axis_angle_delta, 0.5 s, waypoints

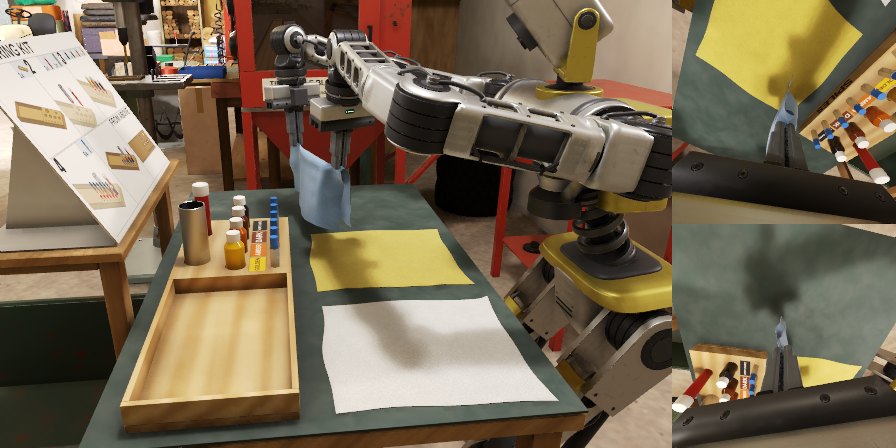R 475 -322 176, -4 8 -100, -93 -36 0, 2. L 406 -131 177, 6 -17 -98, 93 36 -1, 2. Base. Camera 539 858 453, -12 -92 -37, -99 13 -1

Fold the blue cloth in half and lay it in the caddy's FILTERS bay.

right position: -0.1 -0.1 0.0; rotation: -0.50 -0.83 0.25 0.2; gripper: 0.0
left position: -0.1 -0.1 0.0; rotation: 0.98 0.08 0.19 0.2; gripper: 0.4
base: 0.0 0.0 7.9
